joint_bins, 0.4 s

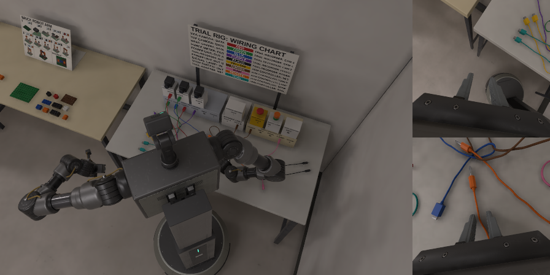R joints -23 41 -51 115 41 -51 36, 248 -309 18, 50 -8 -86, -17 -99 0, 24. L joints 36 67 -56 131 -66 -36 111, 391 342 209, 34 -16 -93, -42 -91 0, 36. Torso joints 927. Base. Camera -498 65 1874, 44 -18 -88, -39 -92 -1

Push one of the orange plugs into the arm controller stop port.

125 129 129 139 137 122 117 55 127 129 128 128 129 128 127 83 128 128 128 128
